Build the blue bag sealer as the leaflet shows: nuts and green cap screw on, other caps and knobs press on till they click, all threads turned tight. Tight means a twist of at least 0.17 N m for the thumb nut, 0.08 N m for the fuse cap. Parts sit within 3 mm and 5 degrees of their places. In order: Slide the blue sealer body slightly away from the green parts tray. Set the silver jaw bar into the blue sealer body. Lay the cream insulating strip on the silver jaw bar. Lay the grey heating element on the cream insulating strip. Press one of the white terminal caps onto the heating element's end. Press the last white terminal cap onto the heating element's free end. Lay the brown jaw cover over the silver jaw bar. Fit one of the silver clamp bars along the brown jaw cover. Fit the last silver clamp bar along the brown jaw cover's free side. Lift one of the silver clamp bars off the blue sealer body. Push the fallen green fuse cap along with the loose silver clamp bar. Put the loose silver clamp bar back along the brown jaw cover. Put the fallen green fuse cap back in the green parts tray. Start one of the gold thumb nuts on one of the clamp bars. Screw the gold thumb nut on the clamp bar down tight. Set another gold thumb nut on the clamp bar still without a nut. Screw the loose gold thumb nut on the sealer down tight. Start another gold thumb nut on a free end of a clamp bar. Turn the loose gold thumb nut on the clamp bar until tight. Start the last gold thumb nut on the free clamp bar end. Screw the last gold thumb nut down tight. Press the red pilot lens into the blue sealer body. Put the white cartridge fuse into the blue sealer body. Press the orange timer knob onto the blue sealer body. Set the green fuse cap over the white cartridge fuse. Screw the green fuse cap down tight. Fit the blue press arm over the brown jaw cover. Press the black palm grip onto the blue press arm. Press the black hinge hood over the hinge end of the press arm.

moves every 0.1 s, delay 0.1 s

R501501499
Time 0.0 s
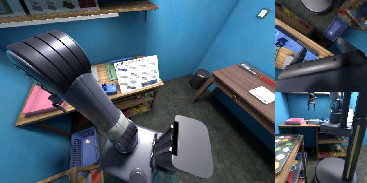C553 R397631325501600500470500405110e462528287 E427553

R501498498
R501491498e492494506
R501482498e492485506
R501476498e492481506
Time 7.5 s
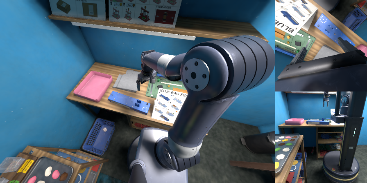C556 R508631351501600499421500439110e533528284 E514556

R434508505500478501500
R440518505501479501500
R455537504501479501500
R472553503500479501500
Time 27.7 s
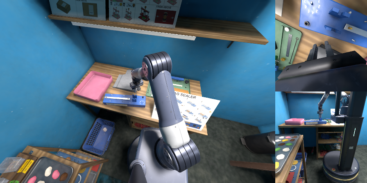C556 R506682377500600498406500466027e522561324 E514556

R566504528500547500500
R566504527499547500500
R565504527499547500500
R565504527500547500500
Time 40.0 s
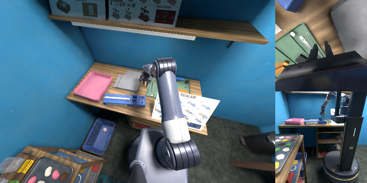C556 R525690400500600500408500540025e534577336 E514556

R522506510501491500500
R514508506500494499500
R507506502500497499500
R503502500
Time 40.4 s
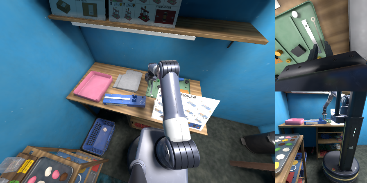C556 R534693404501600500404501528025e538581338 E514556

hold
hold
hold
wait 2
R503508499500499501475
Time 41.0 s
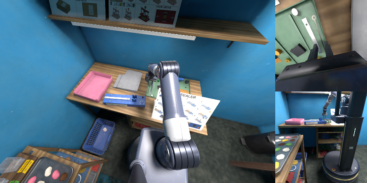C556 R534693404501600500404501528025e538581338 E514556

R505517499500498501500
R505521499
R502520499
R501516499
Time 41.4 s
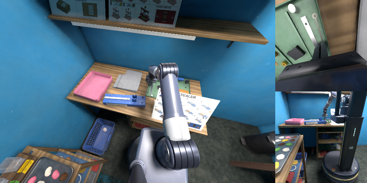C556 R535701404500600500404500526000e539587340 E514556

R500511499
R500505499
hold
hold
R503501499
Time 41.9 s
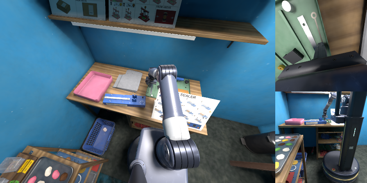C556 R535704404500600500404500526000e539589341 E514556

R505501498
R508501497
R508501497
R506501497
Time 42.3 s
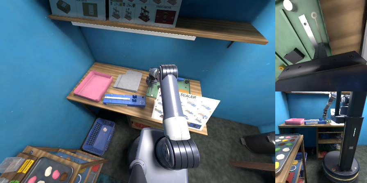C556 R537704404499600500404499526000e540589341 E514556

hold
R503500498
R503498498
R505498498
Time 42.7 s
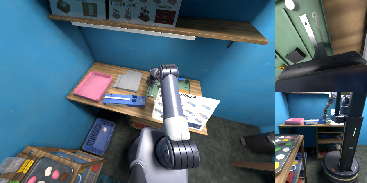C556 R538704403500600500404500526000e541589340 E514556

R506498498
hold
R502499498
hold
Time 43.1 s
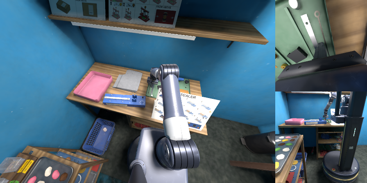C556 R539704403500600500404500526000e541588340 E514556

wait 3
R500499499
hold
hold
R499491499500500500512
R498482500
R497477502
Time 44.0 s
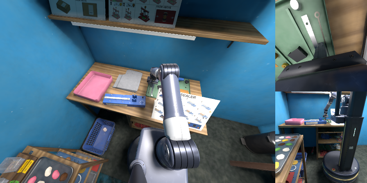C556 R539701403500600500404500526007e541586339 E514556

R496478504
R496484505
R497489505
R498494503
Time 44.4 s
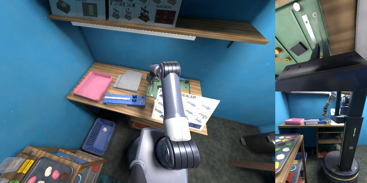C556 R537694405500600500404500526012e540583338 E514556

hold
hold
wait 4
R500509499
R499519500
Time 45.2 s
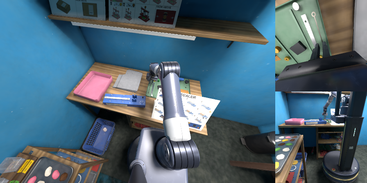C556 R537693406500600500404500526012e540584339 E514556

R499523500
R500520500
R501515499501500500500
R501510499
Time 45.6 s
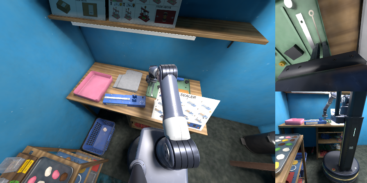C556 R536703406500600500404500526012e539590341 E514556

R500505499
hold
hold
R500501499500500500497
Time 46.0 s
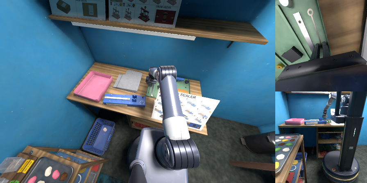C556 R536705406500600500404500526012e539591341 E514556

hold
hold
R501501499501500500497
hold
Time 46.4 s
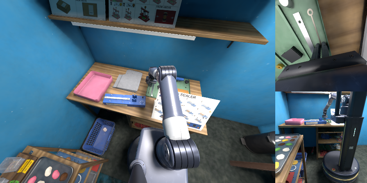C556 R536705406500600500404500526004e539591341 E514556

hold
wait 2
R500501499508500498496
R500500499516500495500
R500500497519500494500
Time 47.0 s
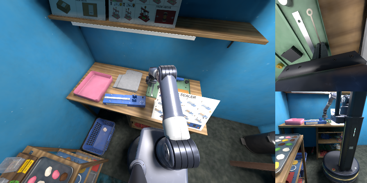C556 R536704406503600508404500527003e538586340 E514556

R501500498518500495508
R501499498511500498500
R500498498
R500496499
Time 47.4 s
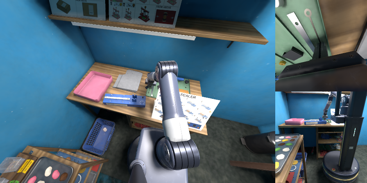C556 R536704406508596528404500527003e536581338 E514556

R500493499
hold
hold
hold
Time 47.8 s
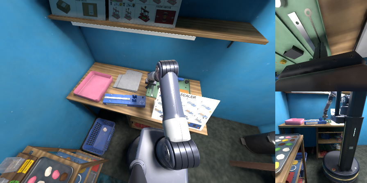C556 R536702406508596528404500526001e536580337 E514556

hold
R501501499486500503511
R501503498473500507500
R500504499477500507500
R500506499
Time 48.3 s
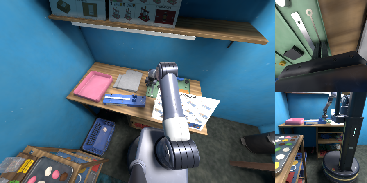C556 R536703406502600505404500527012e539589340 E514556

R500504499498500501500
hold
hold
hold
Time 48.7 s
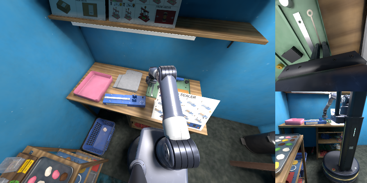C556 R536705406500600500404500527012e539592341 E514556

R500501499500500500497
hold
hold
R501501499501500500497
hold
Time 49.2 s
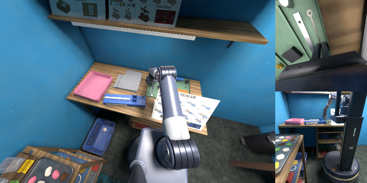C556 R536705406500600499404500527004e539592341 E514556

hold
hold
hold
R501501499508500498500
R501500499516500495500
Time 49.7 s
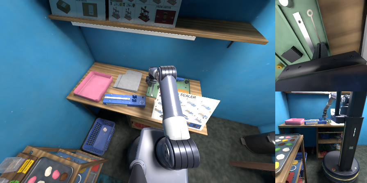C556 R536705406500600501404500527003e539592341 E514556

R500500498519500494500
R500500498519500495500
R500499498512500497500
R500498498
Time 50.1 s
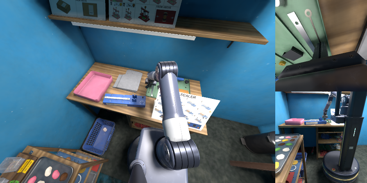C556 R536704406508596526404500527003e537582338 E514556

R500496500
R500493499
R501497497
hold
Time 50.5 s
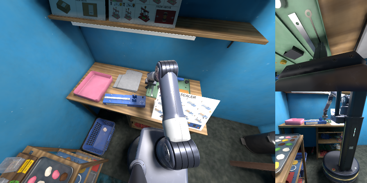C556 R536702406508596528404501527000e536580337 E514556

hold
R500499499
R501500499495500501512
R501502498481500505500
R501504498474500508500
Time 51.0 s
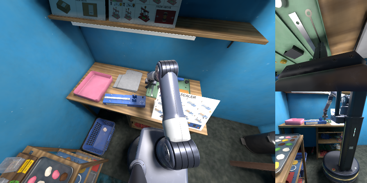C556 R537702406507597521404501527009e538583339 E514556

R499505499483500507500
R500506499494500503500
hold
R501501499
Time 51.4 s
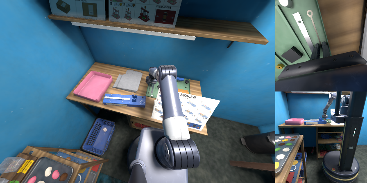C556 R536705406500600500404500527012e540591341 E514556

hold
hold
R501501499499500500500
hold
hold
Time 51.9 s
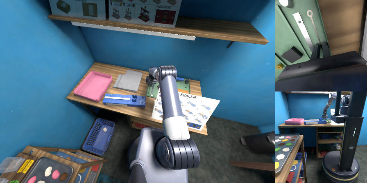C556 R536705406500600499404500527012e540592341 E514556

R501501499500500500497
hold
hold
R500501499500500500497
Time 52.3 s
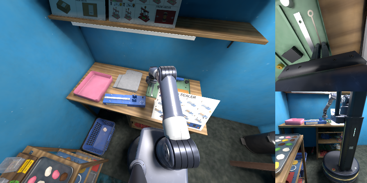C556 R536705406500600498404500527008e540592341 E514556

hold
hold
hold
hold
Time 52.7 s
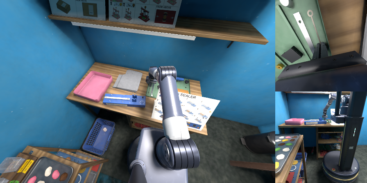C556 R536705406500600498404500527003e540592341 E514556

R500501499508500498500
R501500499516500495500
R500500497519500494500
R500499498519500495500
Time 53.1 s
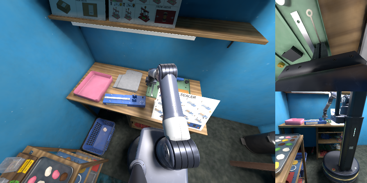C556 R536704406505599516404501527003e537584339 E514556

R500499498512500497496
R500498498
R500495499501500500500
R500493499501499500508
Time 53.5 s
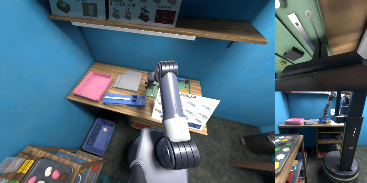C556 R536702406508596527404500527000e536580338 E514556

R501498498
hold
hold
hold
R501502499486501504512
